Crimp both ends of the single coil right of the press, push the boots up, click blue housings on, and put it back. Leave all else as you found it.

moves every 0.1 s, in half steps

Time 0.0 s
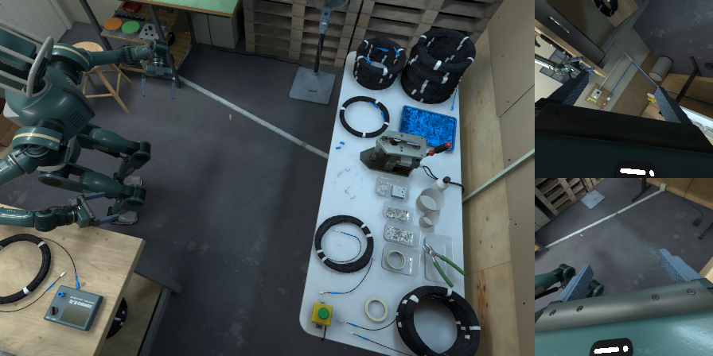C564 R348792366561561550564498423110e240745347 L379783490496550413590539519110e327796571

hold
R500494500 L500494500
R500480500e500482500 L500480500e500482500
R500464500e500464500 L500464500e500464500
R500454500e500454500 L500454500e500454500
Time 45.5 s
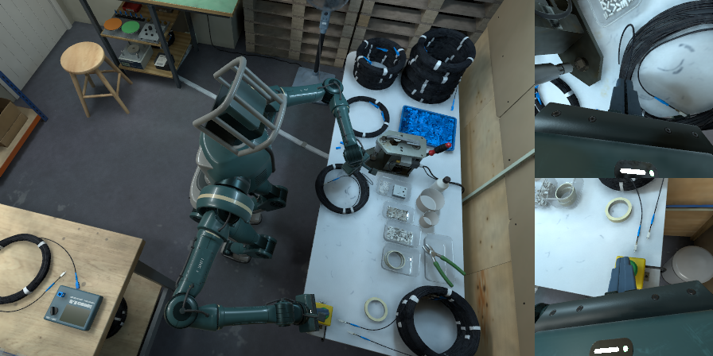C564 R549802270570571506508500400000e440738266 L598811414536591519422541452002e565757476

L537516523518572460500e481488555
L539516523512572458500e469496572
L537518523505572457500e457502581
L534516520501566458500e450502585
L524510514498552468500
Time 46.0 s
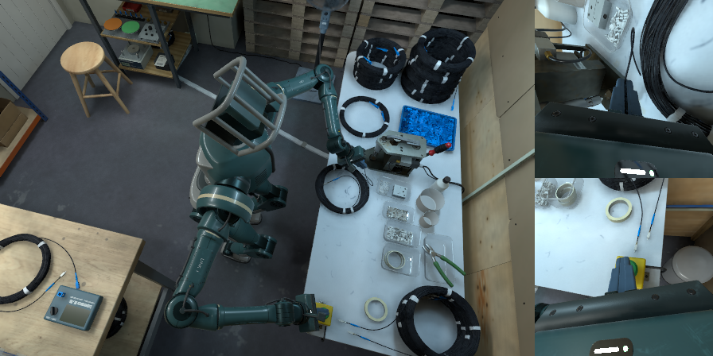C564 R549802270570571506508500400000e440738266 L607816420571569490431572506002e556756494

L515506511499536480500
L508504506499518490500
hold
hold
L502500499
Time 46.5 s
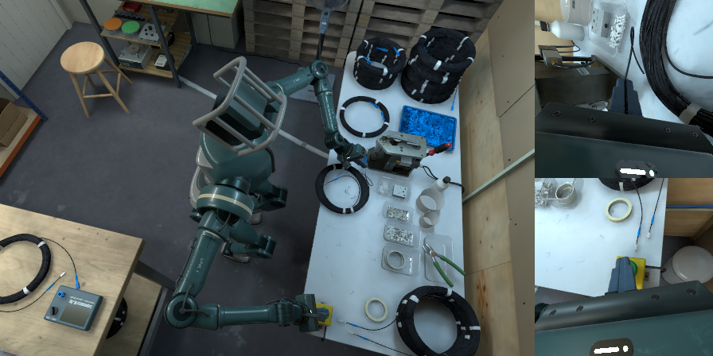C564 R549802270570571506508500400000e440738266 L609816421574565481437576513002e551756500

hold
R500508500 L510500497
R501514502 L519500495502500499500
R501512502 L527502493
R500504500499500498500 L529506492501502498500
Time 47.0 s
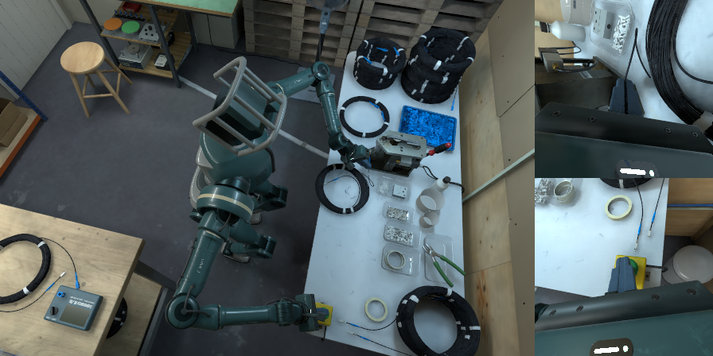C564 R549804270570571506508500400000e440739266 L613817419574565481437576514002e553756498

L527508493
L521512494
L515512496
L510510497
L506508498
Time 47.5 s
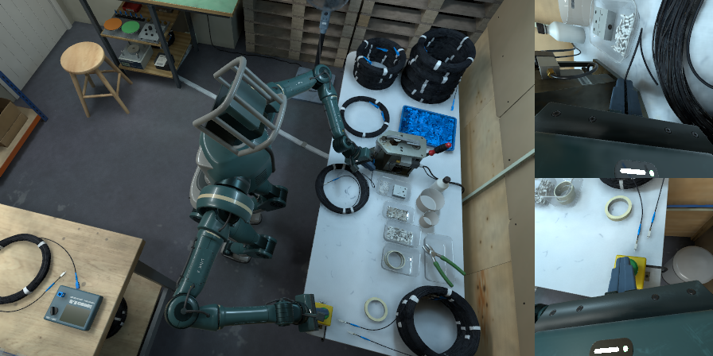C564 R549804270571570506508500400000e440739266 L617820418574564481438577515002e555757495

L502506499
L502504499
hold
hold
hold
R500506500
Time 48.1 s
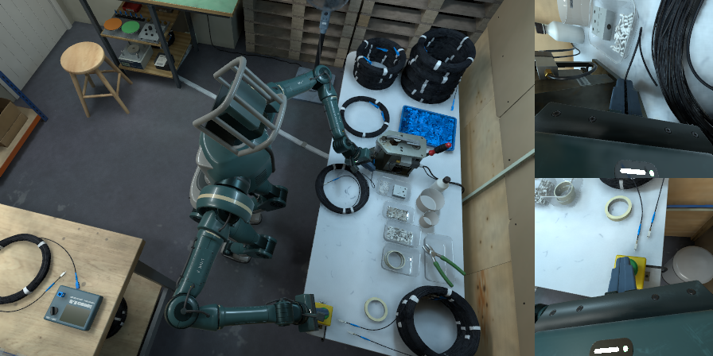C564 R549804270571570506508500400000e440739266 L618820418575564481438577515002e555758495

R502512499
R502522499501500502500
R500526500
R500524500
R500518500
